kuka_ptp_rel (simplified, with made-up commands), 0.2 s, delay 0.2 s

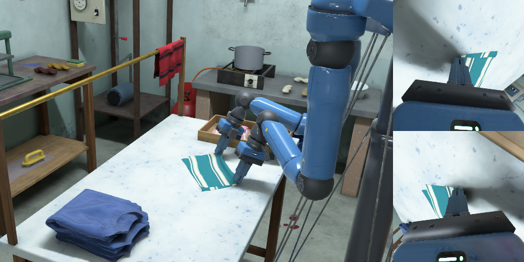R joints -8 -6 113 11 -87 -118, 463 -117 24, 31 24 -92, -72 -56 -40, 2. L joints -50 -11 118 -24 -105 -9, 330 53 24, 30 24 -92, 73 57 39, 2. Torso joints 670. Base. Camera -20 1345 759, 34 -85 -39, -92 -39 5

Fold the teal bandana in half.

R: PTP_REL {A1 -0.22, A2 0.81, A3 -0.38, A4 -0.78, A5 -2.14, A6 0.21}
R: GRIP(23.9)
L: PTP_REL {A1 0.91, A2 -0.30, A3 0.64, A4 1.88, A5 0.45, A6 -0.23}
L: GRIP(24.0)
